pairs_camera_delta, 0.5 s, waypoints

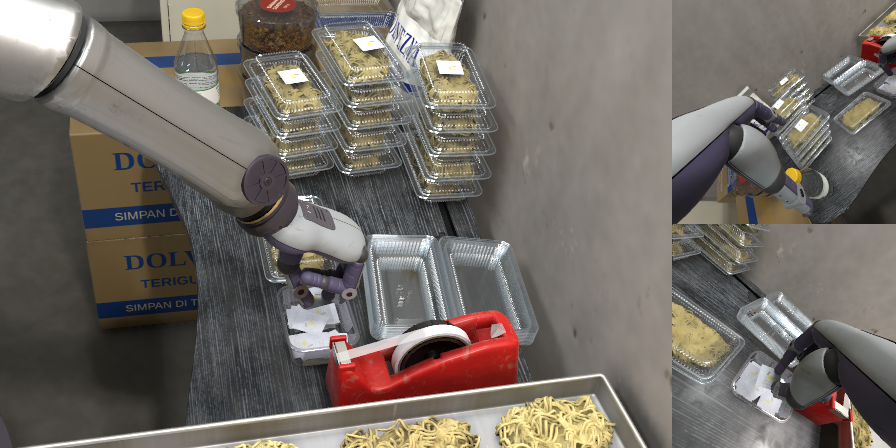R -18 81 950, -6 78 63, 97 -10 22, 0, tips 17 37 136, 23 63 137, 5 33 86, -11 29 75. L -190 -328 1067, -6 77 63, -100 -1 -8, 106, tips 17 12 136, 28 -115 137, 5 -116 138, -18 -116 134. Camera 733, 6 -77 -63

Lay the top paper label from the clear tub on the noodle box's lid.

R: position x=-14 y=-69 z=+56 rotation rx=-0.2 ry=+0.4 rz=-0.5 thumb thumb_x=+0 thumb_y=+1 thumb_z=+0 index index_x=+0 index_y=-1 index_z=+0 middle middle_x=+0 middle_y=+0 middle_z=+0 ring ring_x=+0 ring_y=+0 ring_z=+0 | L: position x=+0 y=+0 z=+0
